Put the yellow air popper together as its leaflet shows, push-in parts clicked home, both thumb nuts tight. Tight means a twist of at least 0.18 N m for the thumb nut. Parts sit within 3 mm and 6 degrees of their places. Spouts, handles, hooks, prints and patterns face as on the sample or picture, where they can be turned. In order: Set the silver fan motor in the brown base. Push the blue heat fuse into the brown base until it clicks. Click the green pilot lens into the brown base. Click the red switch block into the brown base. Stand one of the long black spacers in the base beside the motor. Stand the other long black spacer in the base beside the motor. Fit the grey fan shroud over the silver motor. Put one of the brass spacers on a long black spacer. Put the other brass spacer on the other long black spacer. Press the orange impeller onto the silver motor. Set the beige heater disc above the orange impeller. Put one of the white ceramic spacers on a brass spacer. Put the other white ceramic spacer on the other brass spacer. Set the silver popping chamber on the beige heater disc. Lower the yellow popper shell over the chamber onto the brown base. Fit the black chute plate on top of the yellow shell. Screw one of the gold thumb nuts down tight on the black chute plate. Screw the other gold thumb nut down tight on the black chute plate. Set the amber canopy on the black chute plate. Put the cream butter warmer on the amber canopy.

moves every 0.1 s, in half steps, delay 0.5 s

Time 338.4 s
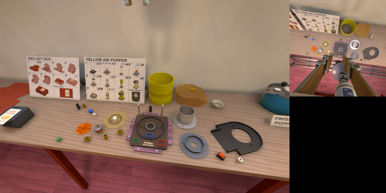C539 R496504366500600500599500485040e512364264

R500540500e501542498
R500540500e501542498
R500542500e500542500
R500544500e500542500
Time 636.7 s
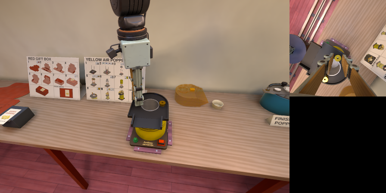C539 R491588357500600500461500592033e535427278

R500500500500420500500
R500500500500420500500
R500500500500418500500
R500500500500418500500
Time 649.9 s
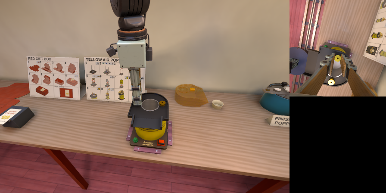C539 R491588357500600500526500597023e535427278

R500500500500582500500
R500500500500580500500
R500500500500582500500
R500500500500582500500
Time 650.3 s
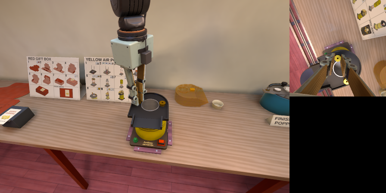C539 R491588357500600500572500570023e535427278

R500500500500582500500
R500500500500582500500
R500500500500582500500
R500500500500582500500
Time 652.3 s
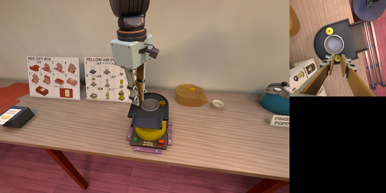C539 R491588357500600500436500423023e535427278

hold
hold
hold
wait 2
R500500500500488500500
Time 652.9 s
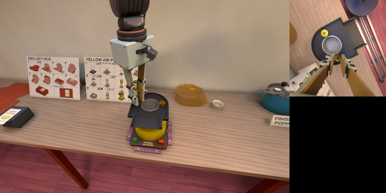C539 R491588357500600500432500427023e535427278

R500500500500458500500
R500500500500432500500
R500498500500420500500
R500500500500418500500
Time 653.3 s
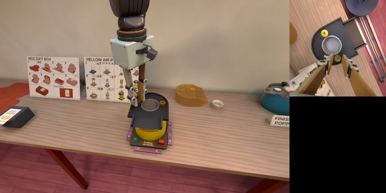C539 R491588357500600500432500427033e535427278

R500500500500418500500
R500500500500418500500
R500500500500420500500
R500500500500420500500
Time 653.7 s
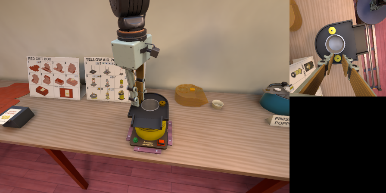C539 R491588357500600500469500405033e535427278

R500500500500418500500
R500500500500418500500
R500500500500420500500
R500500500498420499500
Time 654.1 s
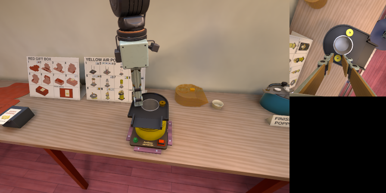C539 R491588357500600500536500407033e535427278

R500500500500418500500
R499502502500418500500
R500500500500418500500
R500500500500420500500
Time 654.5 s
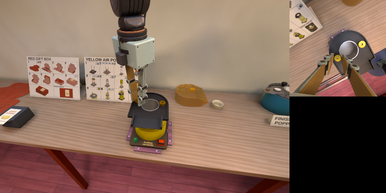C539 R491588356500600500583500444033e535427278

R500498500500420500500
R500500500500418500500
R500500500500418500500
R500500500500420500500
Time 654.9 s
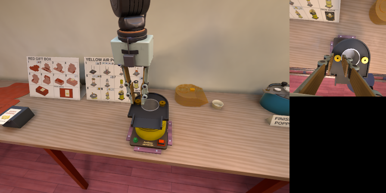C539 R491588357500600500600500495033e535427278

R500500500500420500500
R500500500500418500500
R500500500500418500500
R500500500500420500500
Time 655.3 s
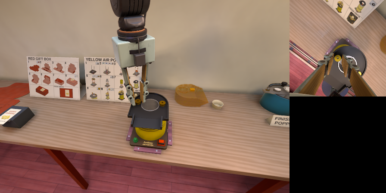C539 R491588357500600500581500559033e535427278

R500500500500418500500
R500500500500418500500
R500500500500420500500
R500500500500420500500
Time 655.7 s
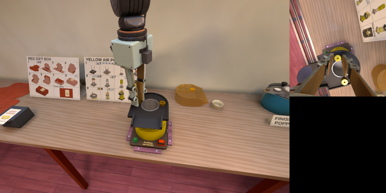C539 R491588357500600500539500592033e535427278

R500500500500418500500
R500500500500436500500
R500500500500470500500
hold
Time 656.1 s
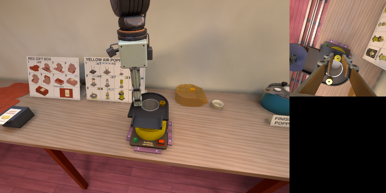C539 R491588357500600500472500596033e535428278

hold
R500500500500500500467
hold
R500502500
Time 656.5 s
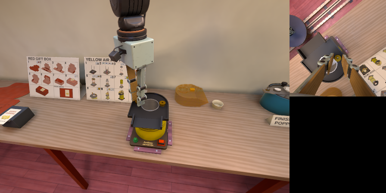C539 R491588357500600500439500580033e535428278

hold
hold
hold
hold
hold
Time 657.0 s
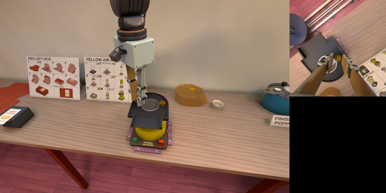C539 R491588357500600500439500579025e535428278

R500502500500534500500
R500502500500568500500
R500502500500582500500
R500502500500582500500
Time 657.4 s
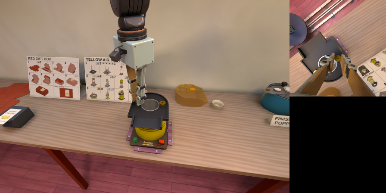C539 R491588357500600500439500579024e535428278

R500502500500582500500
R500502500500582500500
R500502500500582500500
R500502500500582500500
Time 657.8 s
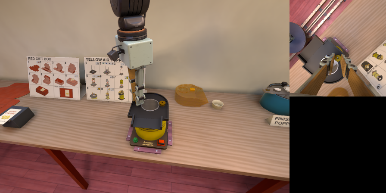C539 R491588357500600500467500594023e535427278

R500502500500578500500
R500502500500576500500
R500502500500574500500
R500500500501574498500
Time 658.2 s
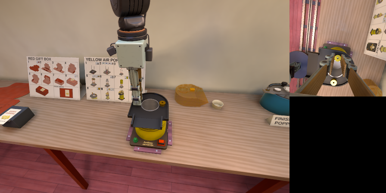C539 R491588357500600500535500594023e535427278

R500500500501574498500
R500500500500574500500
R500500500500574500500
R500500500500576500500
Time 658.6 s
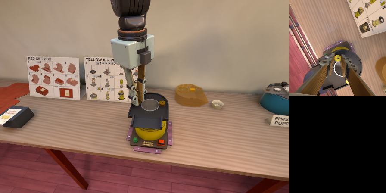C539 R491588357500600500576500565023e535427278

R500500500500576500500
R500500500500570500500
R500500500500476500500
hold
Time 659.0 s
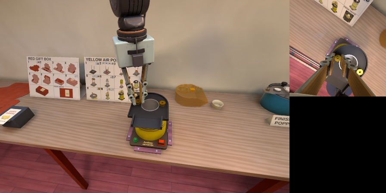C539 R491588357500600500599500516023e535427278

hold
hold
R500500500500498500500
R500500500500504500500
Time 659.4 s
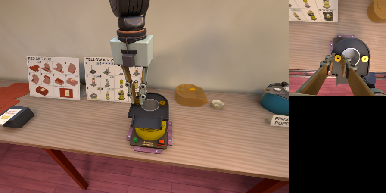C539 R491588357500600500597500476023e535427278

R500500500500516500500
R500500500500528500500
R500500500500532500500
R500500500500526500500
R500500500500516500500
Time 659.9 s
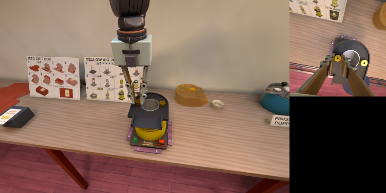C539 R491588357500600500600500491023e535427278

hold
hold
hold
hold
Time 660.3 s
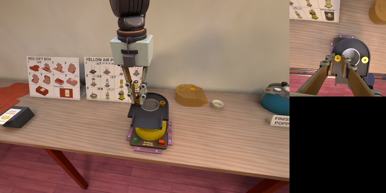C539 R491588357500600500596500472023e535427278

R500500500500502500510
hold
hold
hold
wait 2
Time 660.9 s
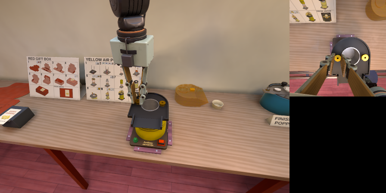C539 R491588357500600500595500470023e535427278

R500492500
R501478503
R507460517500494500500
R516446543497480501500
R531450564497466501500
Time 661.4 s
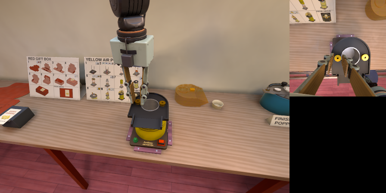C539 R491588357500600500595500469033e535427278

R549470574496456500500
R564496571496448500500
R576514566496446500500
R583522556496446498500
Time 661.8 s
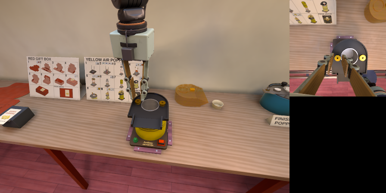C539 R492580361500600500597500476033e537426277

R584530552498448499500
R583534549499448497500
R585534548499446497500
R584534547498446495500
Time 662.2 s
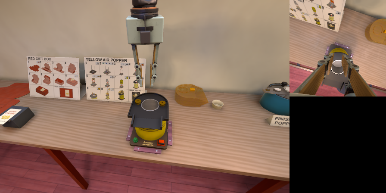C539 R507578377500600495599501517033e543430286

R585534545498448495500
R582534546500448496500
R585534548500446496500
R585534548501446494500
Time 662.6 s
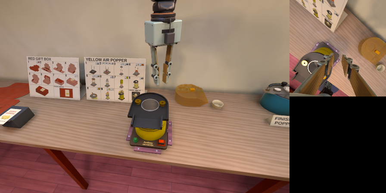C539 R522584386502600494587502549033e550436296

R584534547501448494500
R582532546501448494500
R582532546501448494500
R577534543503454495500
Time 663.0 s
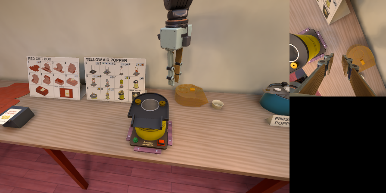C539 R543592397507600493557502582033e557442305

R568536539503466495500
R550534529503478495500
R528532515
R511520506504498497500
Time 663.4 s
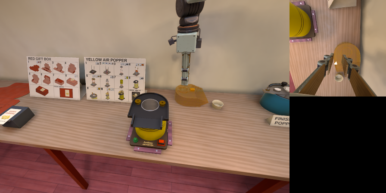C539 R558598406511599495526502597033e563449313

hold
R500504500
hold
hold
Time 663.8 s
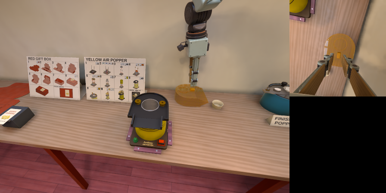C539 R569605412513599497509501600033e568454318

hold
R500512500
R500524500
R500534500
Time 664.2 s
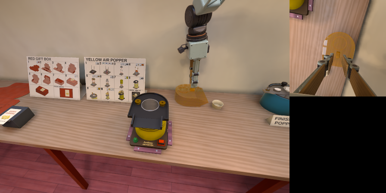C539 R569606412514599498508500600033e568454318

R500532500
R500526500
R500518500502500501467
R500510500
R500504500500500500500
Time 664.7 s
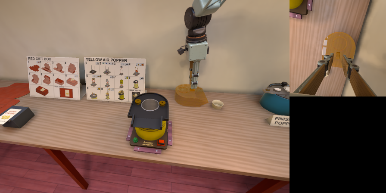C539 R569609412514599498508500600033e568456320

R500500500
hold
hold
R500496500
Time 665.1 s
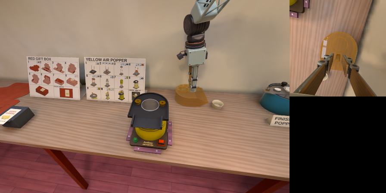C539 R569615412514599499509500600029e568458321

R500482500
R498464499500502500500
R494432494500510500500
R486406488500520500500
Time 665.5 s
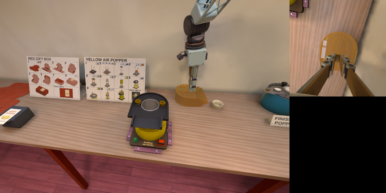C539 R569615412514599499509500600015e568458321

R469394470500534500500
R452404454498544499500
R437418439496550498500
R428430432496550500500
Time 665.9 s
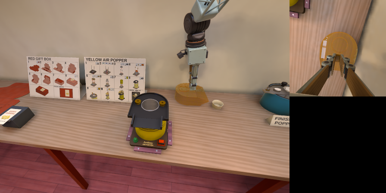C539 R569608412514599499511500599015e568454318

R423438427497550501500
R422442426496550503500
R421442423496550503500
R423444424496550503500
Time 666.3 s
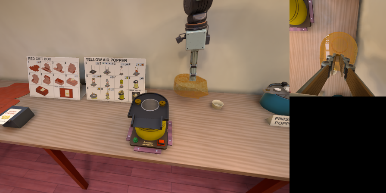C539 R559587403513599496540498591015e564442306

R421442423496550503500
R422444426496550503500
R420444425494550503500
R421444423495550504500
